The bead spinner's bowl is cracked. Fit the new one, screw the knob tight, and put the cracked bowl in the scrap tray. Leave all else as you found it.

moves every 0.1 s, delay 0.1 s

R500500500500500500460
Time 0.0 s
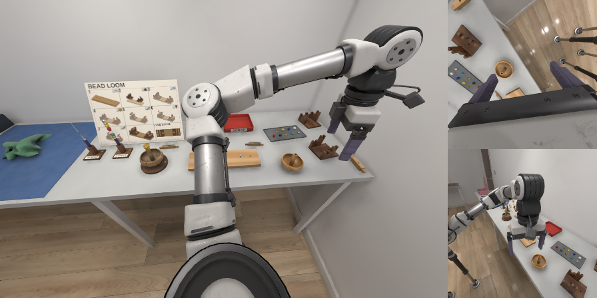C543 R580572336510599497475500403110e488543335

R491501502501501499460
R478502505501503498460
R463502508502505497460
R453503510504506497460
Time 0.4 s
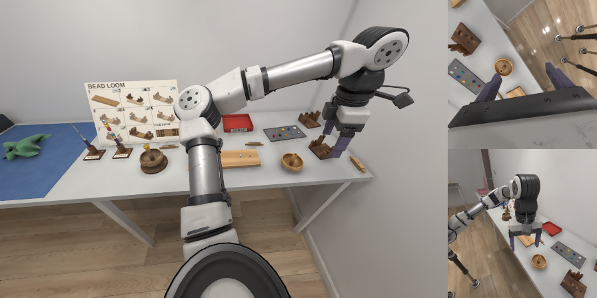C543 R576573336511599498473501404092e484544335

R448503512505507497465
R446503512506507497500
R446504512507507498500e447509477
R446504512507507499500e448504471
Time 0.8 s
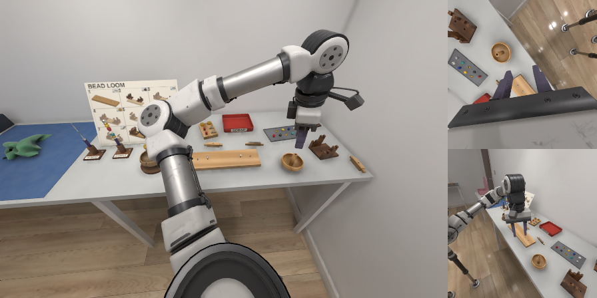C543 R552574342517598504463510408042e463551331

R446503512507507501500e452504469
R446504513508506501500e454501464
R445504513509506502500e457504463
R445503513509506504500e462506464
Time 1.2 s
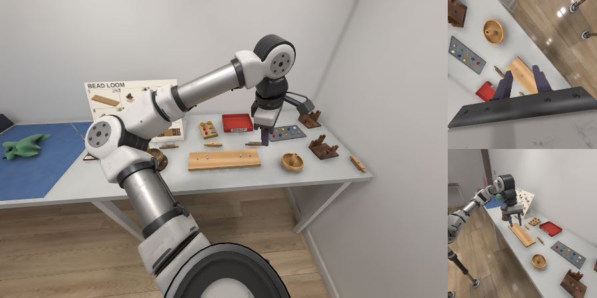C543 R530576347517598514454520413042e442552318

R445504512508507505500e466501460
R445504513508507506500e470501460
R444503512507506507500
R444503512506506508500e478503464
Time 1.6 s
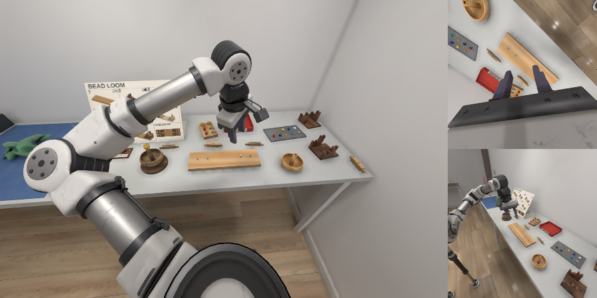C543 R510577352514596523446526420042e426554302

R444503512505506509500e482496463
R444503512504506510500e485498467
R444503511503507510500
R444503511501507510500e491496472
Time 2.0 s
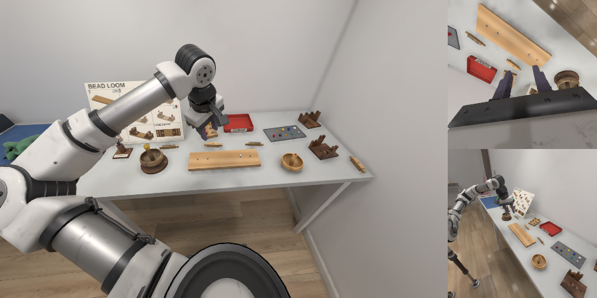C543 R483578358503596530434524428042e418555287

R444502510499507510500e494489473
R443501510498507510500e496492479
R444502510496508509500
R444502509495509507500
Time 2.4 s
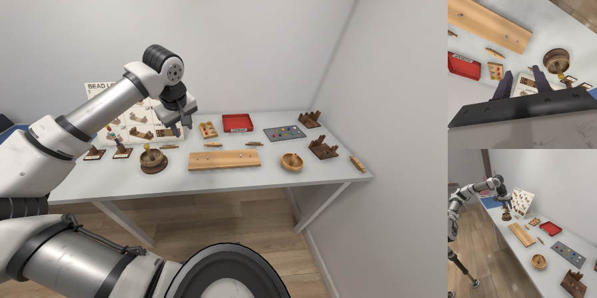C543 R460579362493596528425513436042e415553277

R445502508494509505500
R445501508492510503500e501492495
R447503508491511501500e503488499
R448505508490512500500e503494506
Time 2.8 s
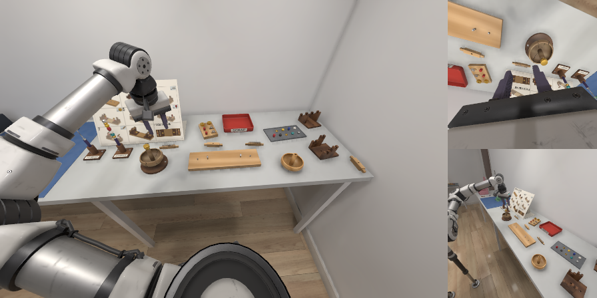C543 R437580366490598519416502446042e414554274

R456513507490513498500
R467521506489513496500
R481525505491512495500e502509515
R491522504493509496500e504499510
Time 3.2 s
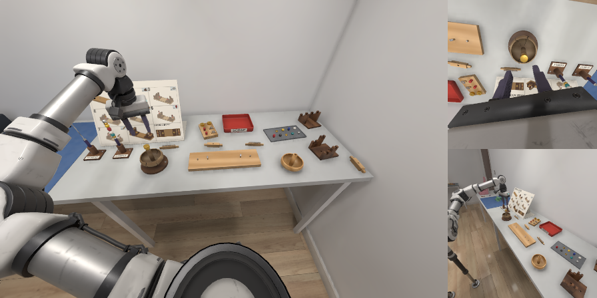C543 R420587368497600505407499462042e415554279

R497514502496505498500e503496505
R499506501e502496502
hold
hold
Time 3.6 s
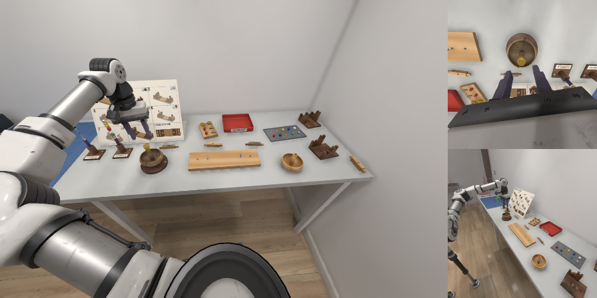C543 R419592369500600500405500468042e416554281

R501501499500501500500
R502509498500504500500
R502519496500508500500
R502526496500508500500
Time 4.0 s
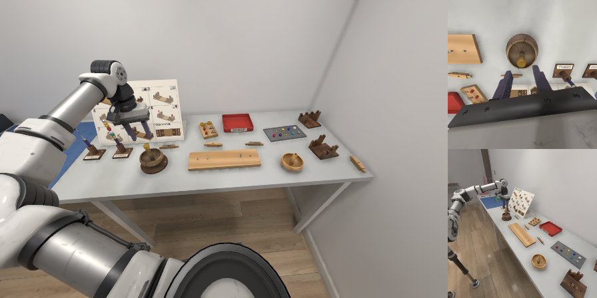C543 R419594369500600500404500472042e416554281

R501526497500506500500
R501521499
R501516500500501500466
R500509500
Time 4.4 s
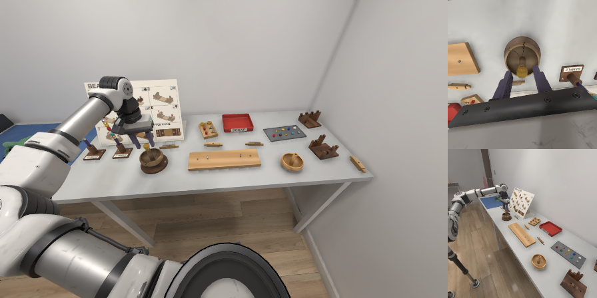C543 R419604368500600500402500479042e414559279

R500504500
R500501500
hold
hold
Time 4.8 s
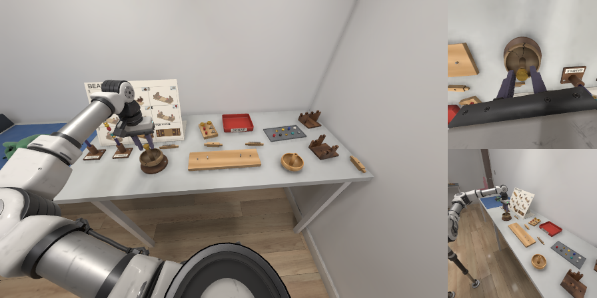C543 R419605368500600500402500479031e414561279

hold
hold
hold
R499500500500476500500
R499500500500452500500
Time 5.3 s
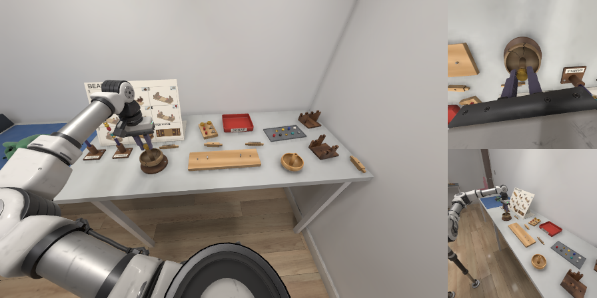C543 R420605368500600500402500479020e413561279

R499500500500440500500
R499500500499439500500
R499500500499439500500
R499500500499440500500
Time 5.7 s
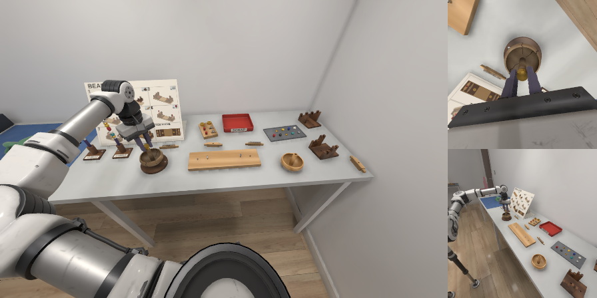C543 R419605368500600500442500418020e414558278

R500499500499440500500
R500499500499439500500
R500499500500439500500
R499499500499440500500
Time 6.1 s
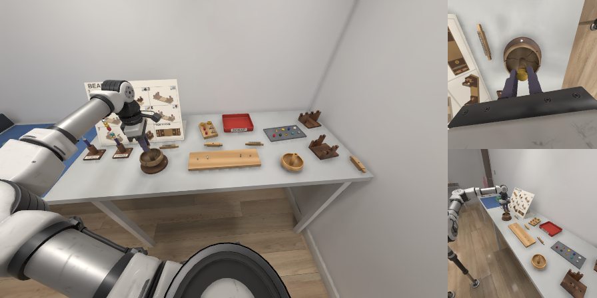C543 R419605368500600500524500403020e415554278

R500499500499440500500
R500499500499440500500
R500499500500440500500
R500499500500440500500
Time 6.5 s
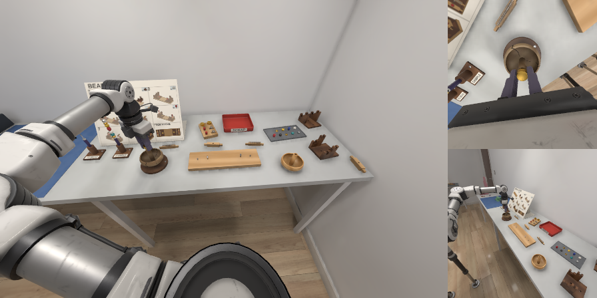C543 R419605367500600500594500465020e416549277

R499499500499440500500e500500501
R499499500499440500500e499503502
R500498500500440500500
R500498500500440500500e499502500
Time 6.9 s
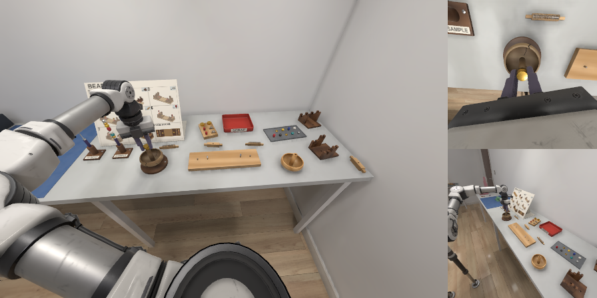C543 R419605367500600500588500547020e417548277

R499498500500439500500
R499498500500439500500e500500500
R499498500500440500500e499503501
R499498500500440500500
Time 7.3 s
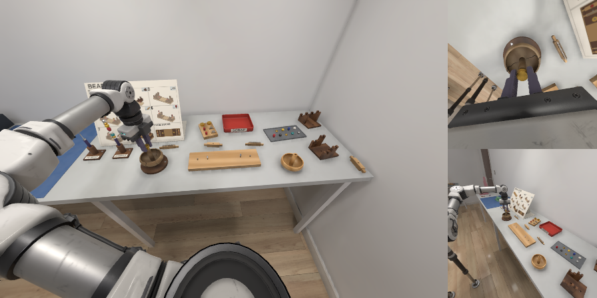C543 R419605367500600500521500598020e417548277

R499498500500440500500e501498501
R499498500499440500500e500501501
R499497500499440500500
R499497500499444500500
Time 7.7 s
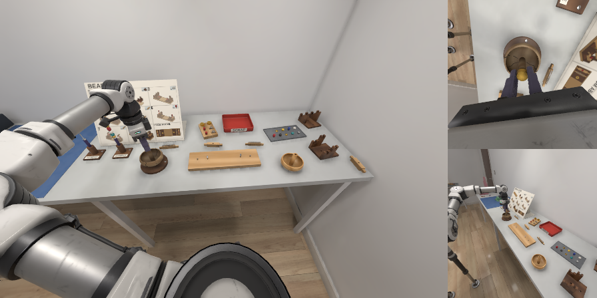C543 R419605367500600500440500580020e417549277

R499497500500463500500
R499498500500485500500
hold
hold
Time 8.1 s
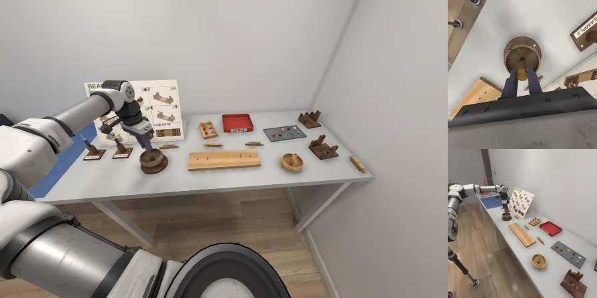C543 R419605368500600500412500547020e418546277

R499499500500502500511
R499500500500507500500
R499500500500526500500
R499500500500546500500
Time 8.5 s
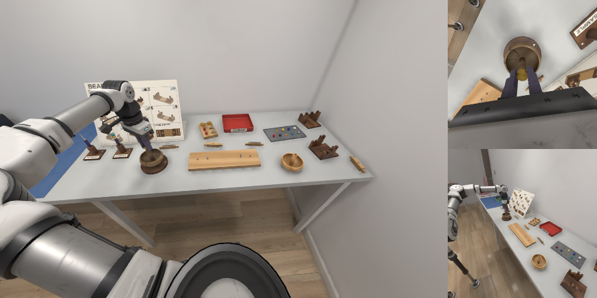C543 R419605368500600500415500553024e417546277

R500501500500557500500
R501501500501559500500
R500500500501560500500
R500500499500560500500
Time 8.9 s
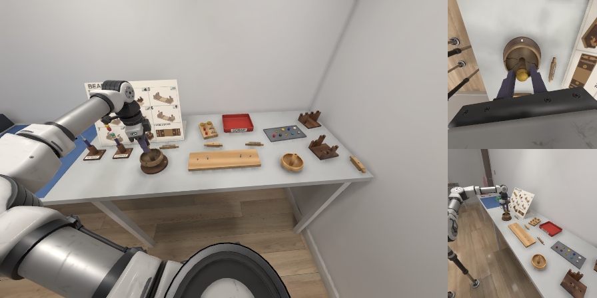C543 R419605368500600500479500598031e416550277

R500500500500559501500
R500500500500559500500
R500500500501559500500
R500500500501559500500
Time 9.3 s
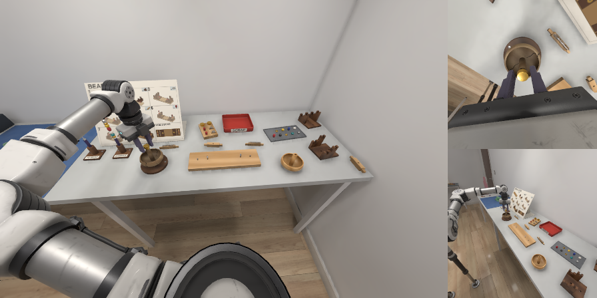C543 R419605368500600500560500580031e415554278

R500500500501559500500
R500500500500559500500
R500500500500559500500
R500500500500559500500
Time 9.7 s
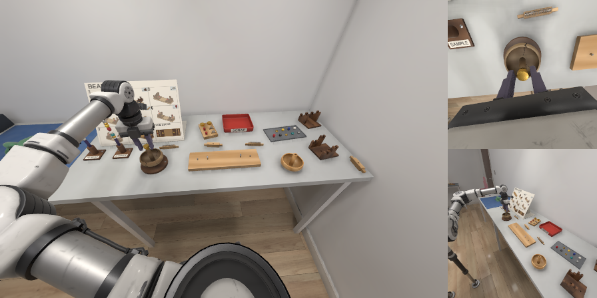C543 R419605367500600500598500519031e414558278

R500500500501559501500
R500500500501559500500
R500500500500559500500
R500501500500559500500
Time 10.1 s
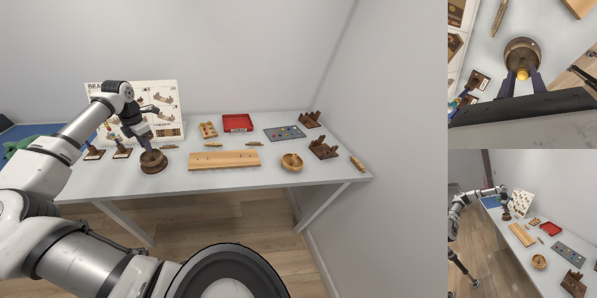C543 R419605368500600500573500431031e413561278

R500500500500560500500
R500500500501560500500
R500500500501559500500e500498499
R500500500500559500500e501494499
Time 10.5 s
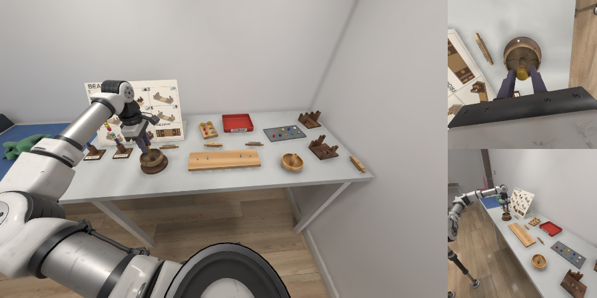C543 R419605368500600500496500400031e413564279

R500499500500559501500
R500500500501559500500
R500501500501559500500
R500500500500556500477
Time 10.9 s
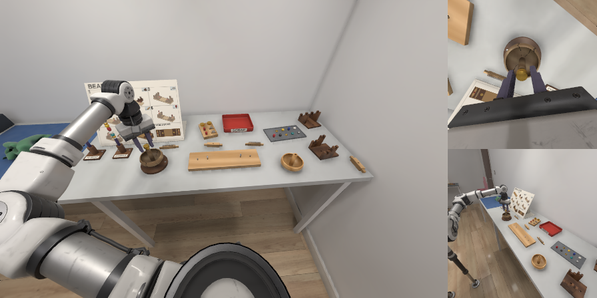C543 R419605367500600500423500436031e413563279

R501500500500539501500
R500500500500519500500
R500500500500506500500
hold
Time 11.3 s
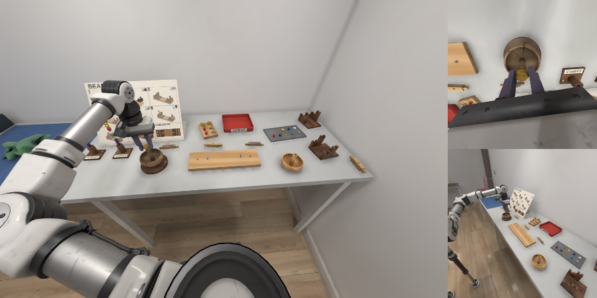C543 R420606368500600500402500478022e413565279

hold
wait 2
R499500500500476500500
R499500500500453500500
R499500500499441500500
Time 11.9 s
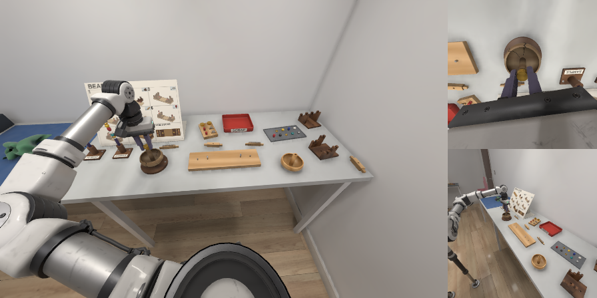C543 R420606368500600500405500468020e413565279

R499500500499440500500
R499500500499439500500
R499499500499439500500
R499499500499439500500
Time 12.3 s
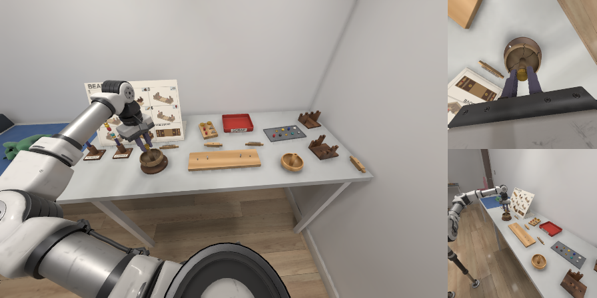C543 R420605368500600500451500413020e413562279

R499499500499439500500
R499499500499439500500
R499499500499440500500
R499499500499440500500
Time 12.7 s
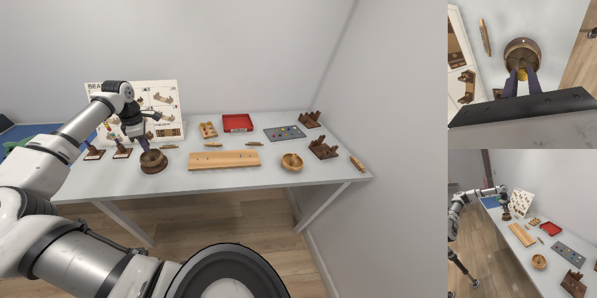C543 R420605368500600500544500410020e414559278

R499499500499439500500
R499499500499439500500
R499499500499439500500
R499498500500439500500
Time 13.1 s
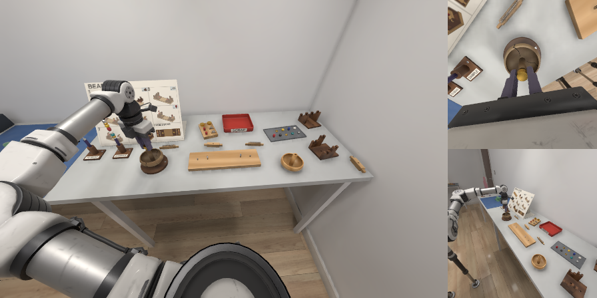C543 R420605368500600500593500464020e415555278

R499498500500439500500
R499498500500439500500
R499498500499439500500
R499498500499440500500
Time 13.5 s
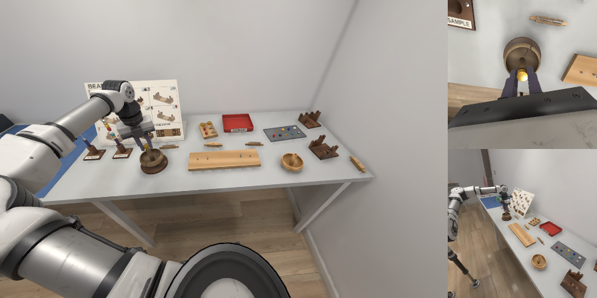C543 R419605368500600500588500547020e416550277

R499498500500440500500e501498500
R499498500500439500500e499503499
R499498500500439500500
R499498500499440500500e500499500
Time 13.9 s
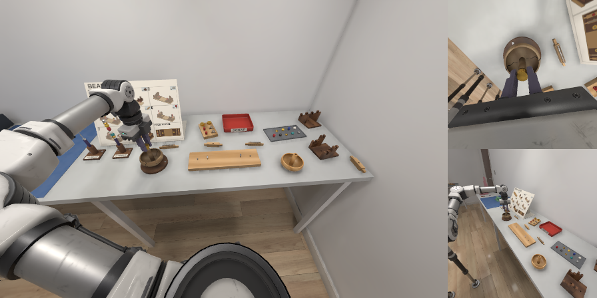C543 R419605367500600500512500599020e417548277

R499498500499440500500e499503501
R499497500500440500500
R499497500500443500500
R499497500499463500500
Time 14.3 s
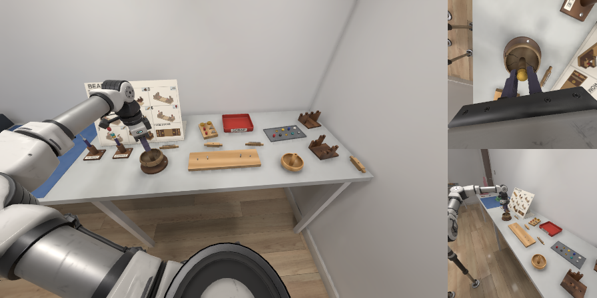C543 R419605367500600500441500581020e417548277

R499497500500485500500
hold
R499497500500500500500
R499498500500501500511
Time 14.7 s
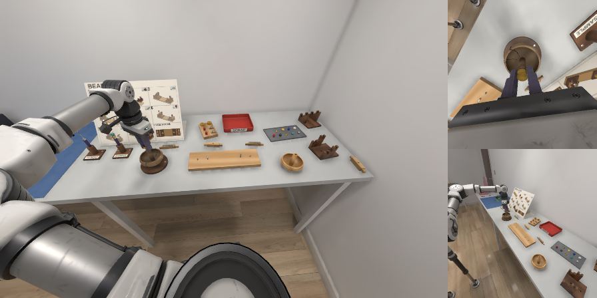C543 R419605367500600500412500548020e418545277

R499499500500502500500
R499500500500507500500
R499500500500526500500
R500501500500546500500
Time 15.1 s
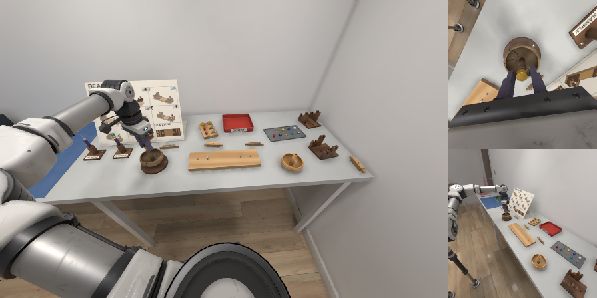C543 R419605368500600500416500555031e418546277

R500501500500557500500
R500500500501559500500
R500500500501559500500
R500500500500559500500
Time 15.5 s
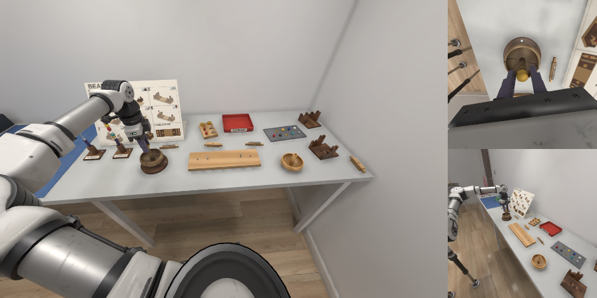C543 R419605368500600500471500596031e416550277

R500500500500559500500
R500500500500559500500
R500500500501559500500
R500500500501559500500
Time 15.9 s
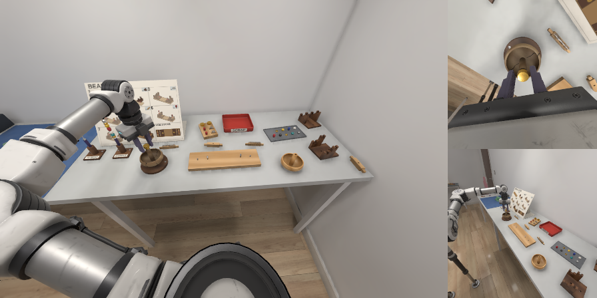C543 R419605368500600500561500580031e415554278

R500500500501559500500
R500500500500559501500
R500500500500559501500
R500500500500559500500
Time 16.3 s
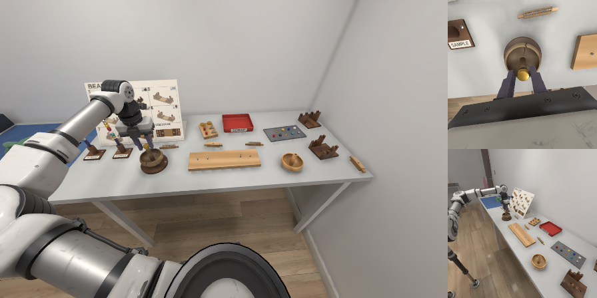C543 R419605368499600500600501508031e414558278

R500500500500559500500
R500500500501559500500
R501500500501559500500
R500500500500559500500
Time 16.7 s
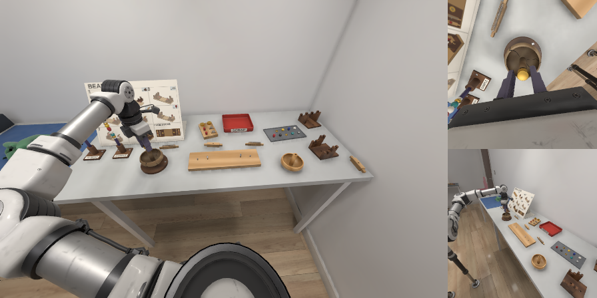C543 R419605368500600500579500439031e413561279

R500500500500559500500
R500500500500559500500
R500500500500559500500e500501501
R500500500500559500500e501494499
